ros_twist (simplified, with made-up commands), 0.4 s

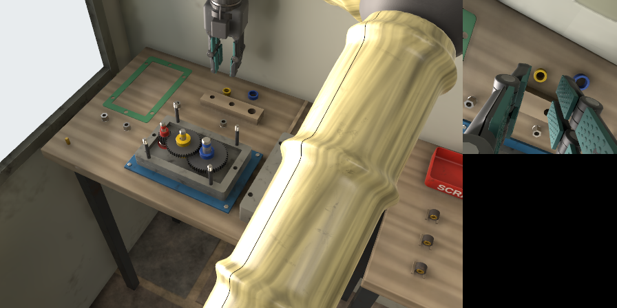R 868 -134 90, -2 0 -100, -9 -100 0, 31. Camera 116 -295 707, 62 12 -77, 20 -98 0

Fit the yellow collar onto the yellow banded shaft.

twist: {linear: {x: 0.009, y: -0.005, z: -0.038}, angular: {x: 0.00, y: 0.00, z: -0.08}}
gripper: {position: 0.031}
